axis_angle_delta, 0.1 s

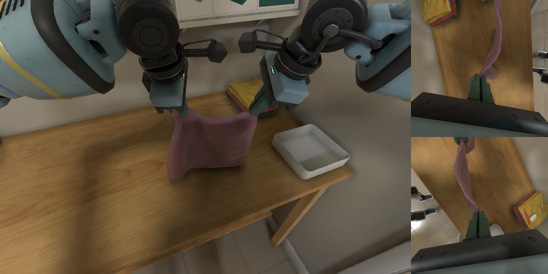R 540 -111 263, 28 27 -92, 96 2 29, 2. L 537 50 264, 36 -10 -93, -93 3 -36, 2. Base. Head 0 45. Camera 192 0 521, 71 0 -71, 0 -100 0

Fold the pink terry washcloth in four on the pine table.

right position: 0.3 1.0 0.8; rotation: -0.01 -0.32 0.95 3.7; gripper: 0.2
left position: -0.6 0.9 0.9; rotation: -0.27 -0.10 0.96 4.6; gripper: 0.1
base: 0.0 0.0 0.0
